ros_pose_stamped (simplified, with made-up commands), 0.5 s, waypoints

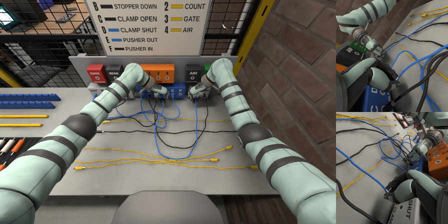R 588 -147 71, 4 -16 -99, 6 99 -15, 6, tips 13 29 105, 19 46 106, 5 48 106. L 588 25 71, 6 -9 -99, -4 100 -9, 6, tips 13 -29 105, 19 -47 105, 5 -48 106. Base. Head 0 45. Camera 135 0 551, 62 0 -79, 0 -100 0
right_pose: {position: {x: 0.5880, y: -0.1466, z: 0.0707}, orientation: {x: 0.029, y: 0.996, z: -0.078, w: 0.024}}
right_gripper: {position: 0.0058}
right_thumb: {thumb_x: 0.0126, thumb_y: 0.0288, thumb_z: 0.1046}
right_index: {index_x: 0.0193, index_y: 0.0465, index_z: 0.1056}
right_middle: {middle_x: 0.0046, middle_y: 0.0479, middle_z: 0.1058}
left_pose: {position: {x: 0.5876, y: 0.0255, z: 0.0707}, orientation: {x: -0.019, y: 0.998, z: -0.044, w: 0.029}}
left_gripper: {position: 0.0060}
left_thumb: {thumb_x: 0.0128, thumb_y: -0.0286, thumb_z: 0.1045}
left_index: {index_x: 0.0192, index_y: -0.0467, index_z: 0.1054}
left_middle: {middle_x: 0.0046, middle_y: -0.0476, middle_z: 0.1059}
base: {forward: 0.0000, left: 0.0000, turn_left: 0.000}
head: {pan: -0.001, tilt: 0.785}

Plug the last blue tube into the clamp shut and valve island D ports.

right_pose: {position: {x: 0.5956, y: -0.1488, z: 0.0672}, orientation: {x: -0.015, y: 0.996, z: -0.076, w: 0.035}}
right_gripper: {position: 0.0000}
right_thumb: {thumb_x: 0.0148, thumb_y: 0.0490, thumb_z: 0.0969}
right_index: {index_x: 0.0178, index_y: 0.0370, index_z: 0.1019}
right_middle: {middle_x: 0.0046, middle_y: 0.0380, middle_z: 0.1012}
left_pose: {position: {x: 0.5946, y: 0.0189, z: 0.0668}, orientation: {x: 0.006, y: 0.998, z: -0.045, w: 0.039}}
left_gripper: {position: 0.0000}
left_thumb: {thumb_x: 0.0149, thumb_y: -0.0477, thumb_z: 0.0974}
left_index: {index_x: 0.0177, index_y: -0.0375, index_z: 0.1014}
left_middle: {middle_x: 0.0045, middle_y: -0.0376, middle_z: 0.1010}
base: {forward: 0.0001, left: 0.0000, turn_left: 0.000}
